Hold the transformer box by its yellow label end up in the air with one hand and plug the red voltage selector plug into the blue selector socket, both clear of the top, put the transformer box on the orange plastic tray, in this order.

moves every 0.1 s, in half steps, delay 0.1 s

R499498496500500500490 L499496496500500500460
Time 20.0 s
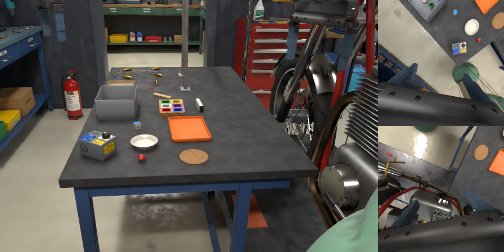C525 R568541420500600500436500577110e568506294 L404541481500600500564500423110e299502411

R473508504499506506500 L502498496500500500460
R433524516499514514500 L503502495500500500460
R405538526498522520500 L506506495500498500460
R399540528498524523500e488530549 L509508495500498500466
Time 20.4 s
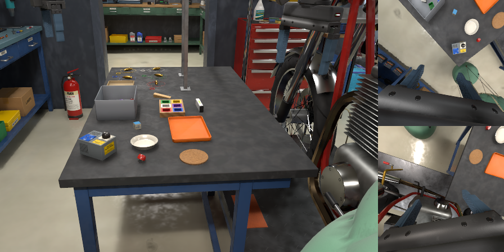C525 R556546423491600499444496583100e567509298 L404542481500600499565500424061e299503411

R395538529498524523500e487528547 L512508493
R394540528498524523500e488534549 L511506491500498500500
R395538527499524524500e490536547 L508506491
R396538528499524524500e488538546 L509508492
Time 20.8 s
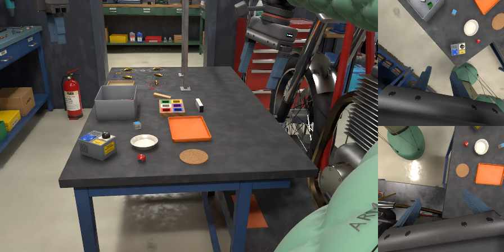C525 R537554430477597500458490590100e566512303 L407544480500600499565500424046e300502412

R393540531498524525500e487540547 L511510491500498500500
R396538531498524523500 L509510492
R393538531498524523500 L509508492500498500500
R395538529499524524500 L512506493
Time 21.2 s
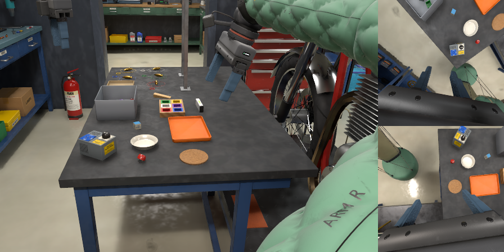C525 R511564438460592504480487597100e564520312 L409547479500600499566500425046e301502413

R393538531499524524500e484544547 L512506493500498500500
R399538531499524524500e481540546 L511508491
R396538531499524524500e481544546 L509508492
R399538531499524524500e480548548 L509508492500498500500
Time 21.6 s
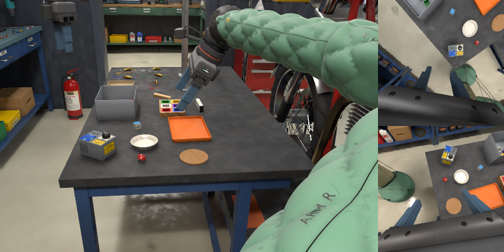C525 R488573446446583511500486599100e561527319 L411549478499600499567500426046e303502414

R399536531498524523500e475546549 L509508492
R397540533498524523500e472546548 L511508491498498501500
R400538533499524524500e473546546 L512508493
R397542533499526524500 L512508493500498500500
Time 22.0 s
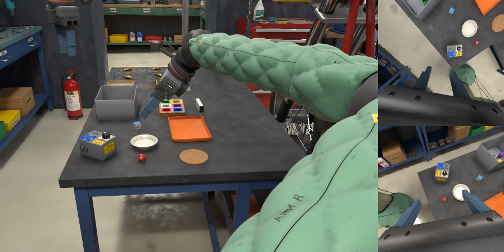C525 R469581452437575519517490598100e558532325 L413552478499600498568499427046e304501415

R403546530499526524500 L509508492
R408554529499524524500 L509508492500498500500
R416560527499524521500 L509506492
R422562528499524521500 L508504494
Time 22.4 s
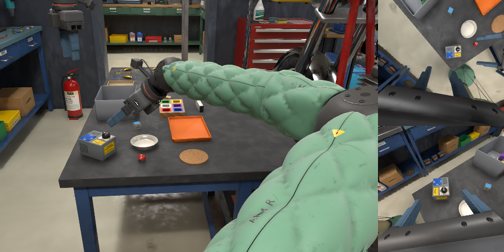C525 R449592460429564530536496593100e553541333 L416554477499600498569499428046e305501416

R443544519500516516500 L503500495
R474520506501508507500
hold
hold
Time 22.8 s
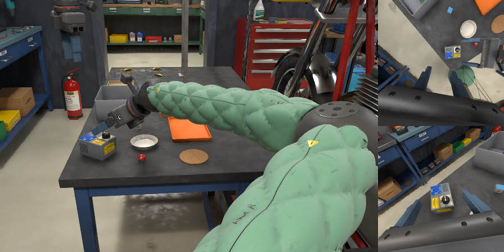C525 R439600463427557537545500589100e549548339 L416555477499600498569499428046e306501416

L500496497
hold
hold
R500494497 L499494496
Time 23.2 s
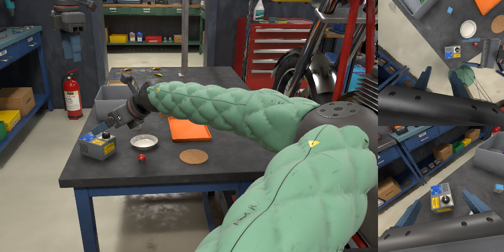C525 R439600463427557537545500589100e549548339 L416555477499600498569499428046e306501416

hold
hold
R499496496
hold
R496502498
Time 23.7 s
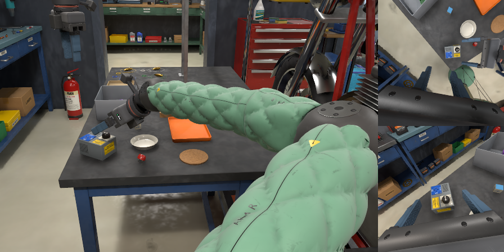C525 R439600463427557537545500589100e549548339 L416555476499600498569499428046e306501416

R484522500
R474546503e476532525
R468562505
R468566508
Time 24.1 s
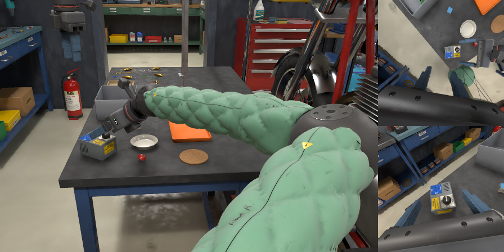C525 R436607464427557537545500589100e546552342 L416555476499600498569499428046e306501416

R471560508
R478546508
R485530504
R493512501
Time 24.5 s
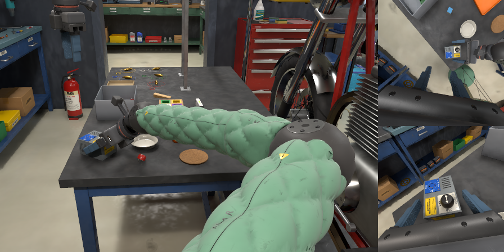C525 R430619466427557537545500589100e543558345 L416555477499600498569499428046e306501416

R499502498
hold
R500496497500502500460
R500496497500502500460
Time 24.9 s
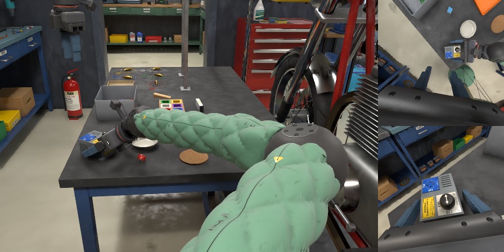C525 R430621467427557537545500589100e542559346 L416555476499600498569499428046e306501416

R500496497500500500460
R500496497500500500460
R499496496502500499490
R500496497502500499490
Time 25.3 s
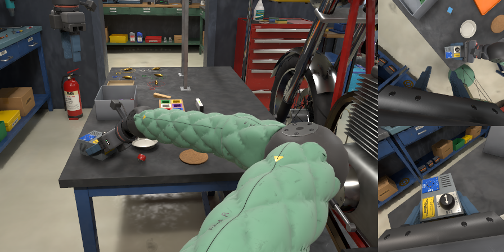C525 R430621467427557537546500589070e542559346 L416555476499600498569499428046e306501416

R500492497500500500490 L505502493500498500500
R503472500 L525524487498496501500
R512448508 L548550479498492501500
R532432523 L562568475498490504500
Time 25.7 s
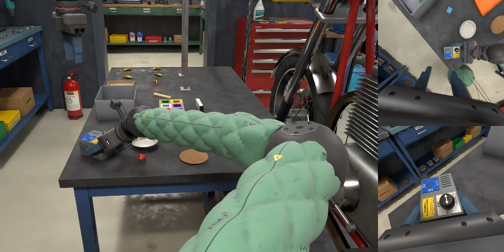C525 R430619467427558537546500589070e542558346 L419557476499600497570499429046e308500417

R552428538 L570576471497488503500e568484542
R566442552 L573578469498488501500
R576458562 L571576470498488501500
R580472566e473540524 L571578470497490500500
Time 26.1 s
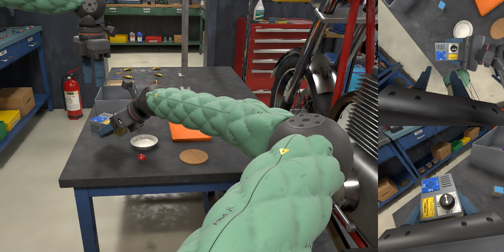C525 R442606477427558537545500589070e542557346 L435576469496600495577500436046e324495426

R583476569e464538529 L572578472497488500500
R584480571e454538535 L574580470497488503500
R581480568e445534537 L574578470497488503500
R573482557 L574580468497488500500
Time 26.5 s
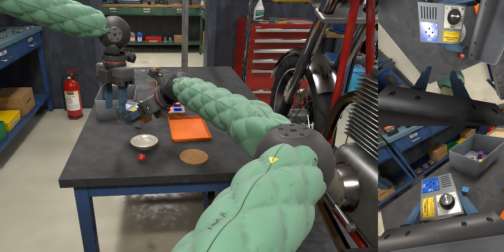C525 R460602493427558537545501589070e535562351 L451594464494600492582501442046e344491433

R551486541 L568574470497488500500
R528486521 L559564475497490500500
L546546480500494500500
L525524487
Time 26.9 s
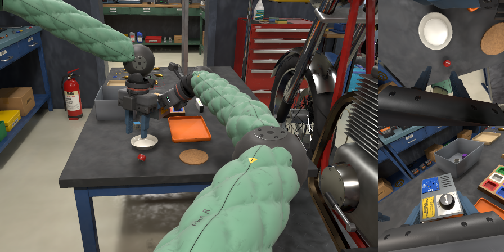C525 R470601500427558537546500589070e531564354 L463608459493599490586500449046e358492438

hold
R499492496
L499496498499498498500
hold
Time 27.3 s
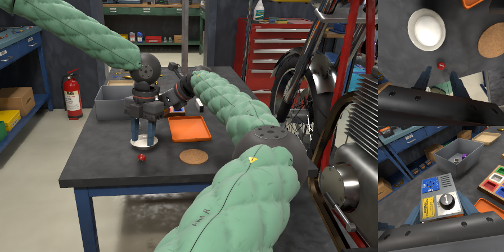C525 R470601500427558537546500589070e531564354 L467611458494599490586500450046e362492439

L500496497500500500500
hold
R501492494
R501490494 L499494496
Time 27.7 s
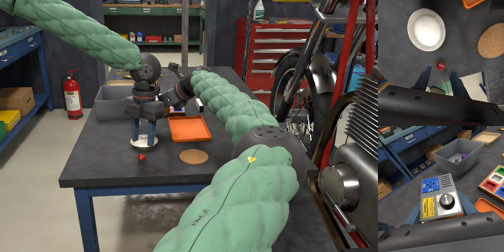C525 R470601501427558537546500589070e531564354 L467612458494599490587500450046e363492439

R499490496 L499492496
hold
hold
hold
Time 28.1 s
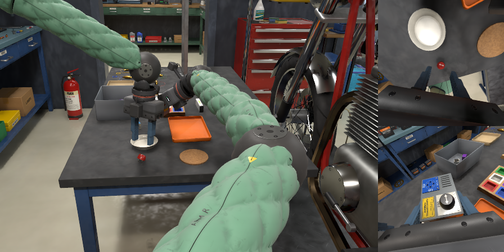C525 R470601500427558537546500589070e531564354 L467611457494599490587500450046e362492439

L499518496500512500500
L499538493500522500500
L498552491500520500500
L498550491500510500500e531528521
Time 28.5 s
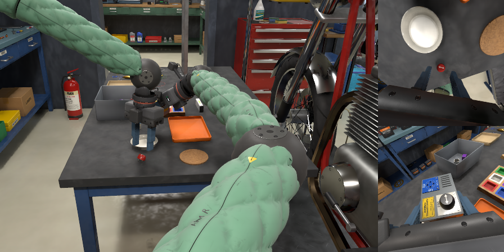C525 R470601500427558537546500589070e531564354 L467618457493599490580500441046e365496442

L498532494500504500500e527520514
L498514494
R499490493
hold
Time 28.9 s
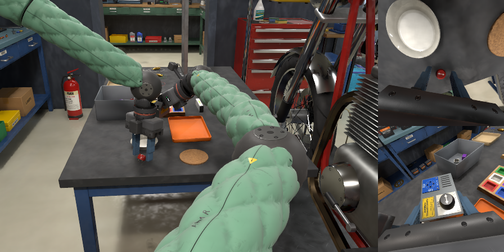C525 R470601500427558537546500589070e531564354 L466624456492599490579500439046e367497443

L500496497502500499460
L500496497500500500460
L499496498500500500460
L499496498500500500473
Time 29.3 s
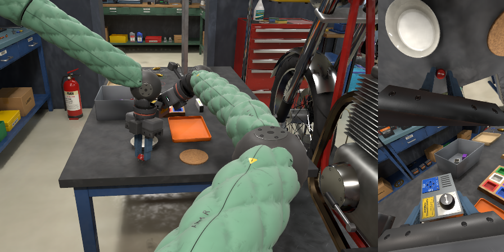C525 R470601500427558537546500589070e531564354 L466624456493599490579500439023e367497443

L500494497
L500478497
L497462500502504499500
L493450511502512493500
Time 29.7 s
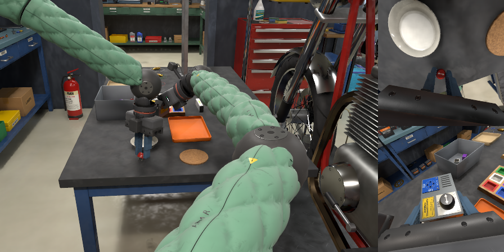C525 R470601500427558537546500589070e531564354 L466620457493599491579500438023e364496442

L488446520504520489500
L484448528504528486500
L484450534504532483500
L484452534504534483500
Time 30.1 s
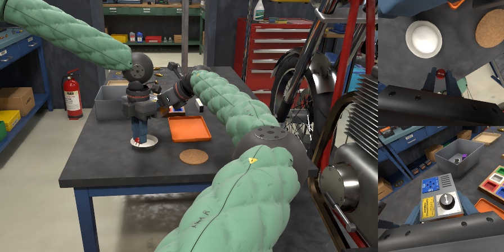C525 R470601500427558537546500589070e531564354 L463610463502600493565494424023e350500441

L482450535504536483500
L484450534504534483500
L484450534504534483500
L483452532506534482500
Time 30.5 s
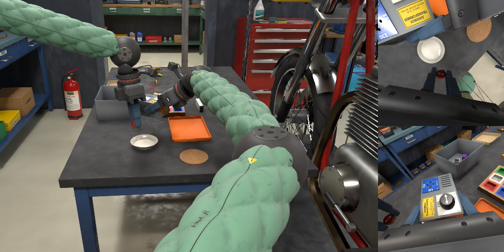C525 R470601500427558537546500589070e531564354 L461601470512599494545490412023e338507441

L483452532506534482500
L483452532504534483500
L483450532503534482500
L483450532503534482500
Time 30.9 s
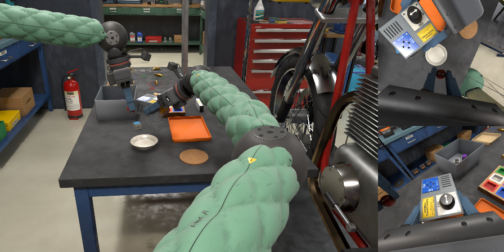C525 R470601500427558537546500589070e531564354 L457591478523597493520488403023e326519441

L483452532504534483500
L491456533504534483500
L502464534504534483500
L516478539504534483500
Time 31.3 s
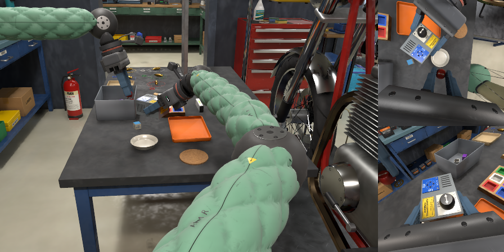C525 R470601500427558537546500589070e531564353 L455581487534593487489491401023e320530442

L531490541506534482500
L537494542505532481500
L536496540503532482500
L527506530504526486500
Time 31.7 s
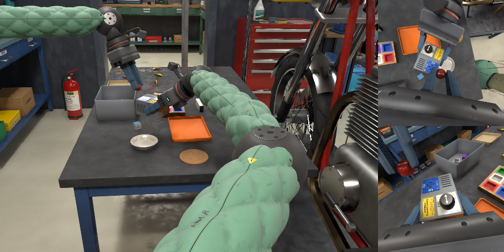C525 R470601500427558537546500589070e531564353 L462581496542588480464496407023e327529446

L518516516504520489500
L507520505502510493500
L500516500502506496500
L499506496
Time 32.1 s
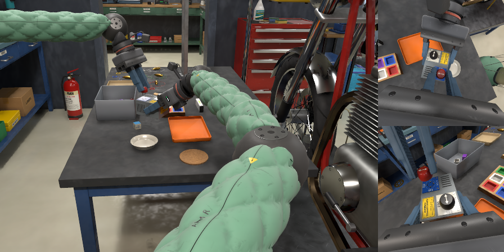C525 R470601500427558537546500589070e531564353 L464585499545587477455500411023e330530447

hold
hold
hold
L499504498502498499500
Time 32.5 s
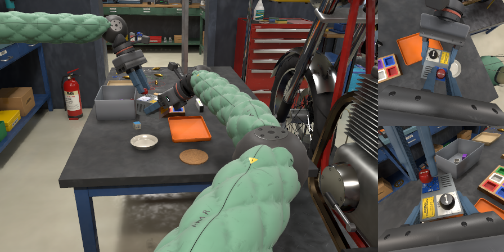C525 R470601500427558537546500589070e531564353 L465586499545586477454500411023e330531447

L500508497502496499500
L499508496
L499504496
L499504496
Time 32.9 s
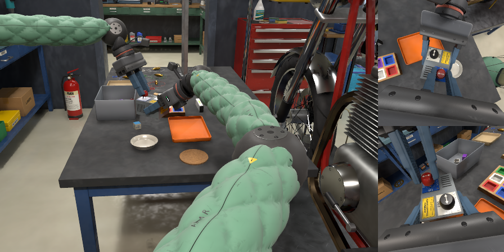C525 R470601500427558537546500589070e531564353 L464588499546586478456501410023e329532447

R502492496501500502500 L499506496
R500492497503500503500 L499512496
R499488496504500507500 L499518496
R499486496505500509500 L499522496
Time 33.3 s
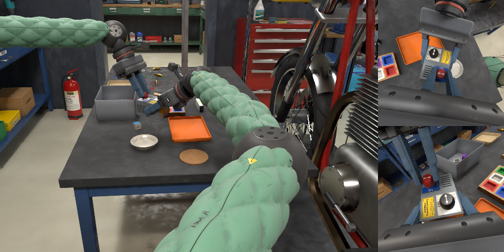C525 R470601500427557538546500589069e532565353 L465590499546586478456501410023e329533448

R497482497507500512500 L499524496
L499510496
R499480496501500507500 L499494496
R501482494 L501490494
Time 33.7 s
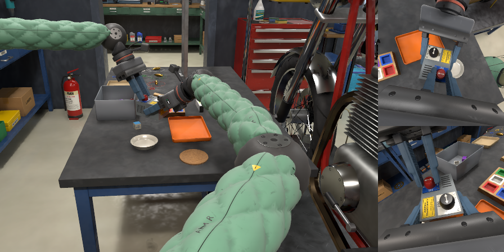C525 R469601501425554539546499589070e532567353 L464591499546586478456501410023e329533448

R501488494500500503500 L501492494
L502494496
L500496497502500499500
hold
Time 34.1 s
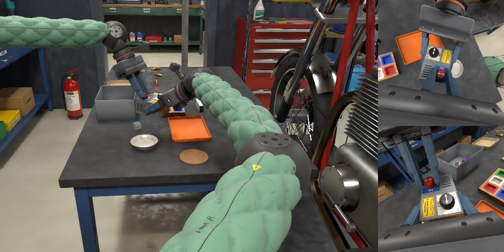C525 R469600500425553539546500589070e532567353 L465590499546586478456501410023e329533448

hold
R501492494 L499494496
L502492496501500502500
hold
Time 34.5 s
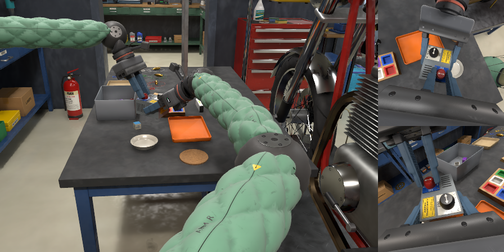C525 R469600500425553539546500589070e533567353 L464590499545586478456501410023e329533448

hold
hold
hold
L497494497500500500523
hold
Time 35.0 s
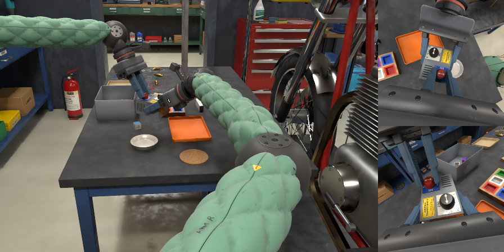C525 R469600500425553539546500589070e533567353 L465590499545587478456501410023e329532448

L500494497
hold
hold
hold
L495480497
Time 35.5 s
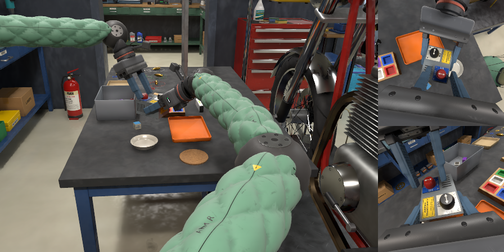C525 R469600500425553539546500589070e532567353 L465590499545587478456501410046e329532448

L487454500
R514494501500508500500 L471436508
R539494510500522500500 L454432520
R561494517500534500500 L439438527
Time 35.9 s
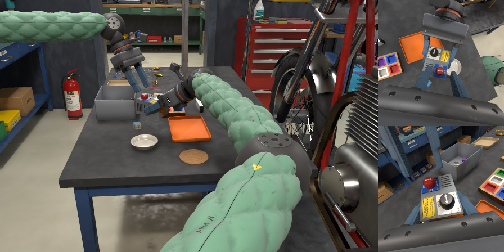C525 R472600501427554542550500587070e535566351 L460580501545587479456501410046e326532446

R568496519500538500500e512482493 L433448529
R568504519499536498500e503482497 L447466523
R564512518500532497500e498496501 L474484509
R566532518502530499500
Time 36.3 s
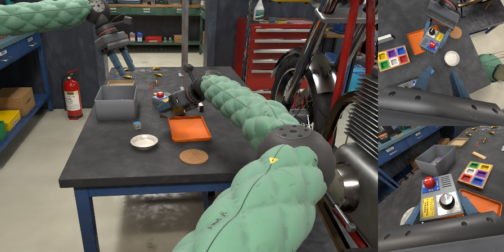C525 R484601506439554557568501573070e539560348 L449572507545586478456501410046e321535444

R564546515500524500500
R554556512500518500500
R542552510500512500500
R528542506500508500500
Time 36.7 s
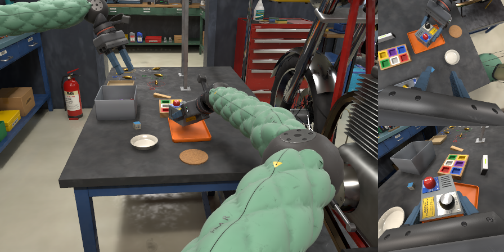C525 R499613510451555568581500558070e541565347 L449572507545587478456501410046e321535444

R513528500
R505512496
R501500494
R501496494500502500500
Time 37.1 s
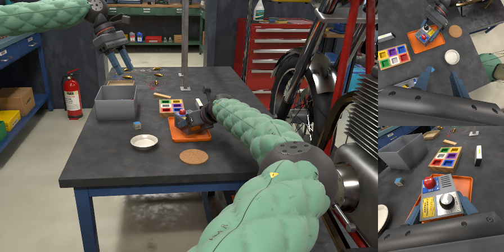C525 R501620511453555569583500556070e541568347 L449572507545587478456501410046e321535444

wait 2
R500496497
hold
R500498497500500500518
hold
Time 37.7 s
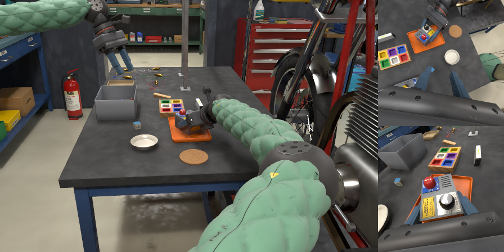C525 R501620511454555569583500556070e541567347 L449572507545587478456501410046e321535444

hold
hold
R499492496
R502470490
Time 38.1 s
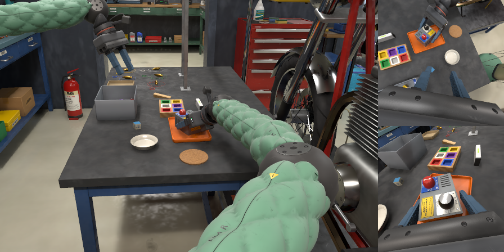C525 R502620511454556569583500556088e541568347 L449572507545587478456501410046e321535444

R509444482
R517420470
R522408461
R522420464
